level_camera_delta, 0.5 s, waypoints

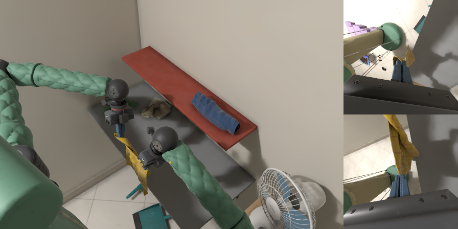R -98 887 570, -37 92 10, 76 24 60, 2. L -218 885 723, -3 94 -35, 76 24 60, 2. Base. Camera 1164, 0 72 69, 100 0 0

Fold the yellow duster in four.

R471544476491500512498 L469543476492501512498
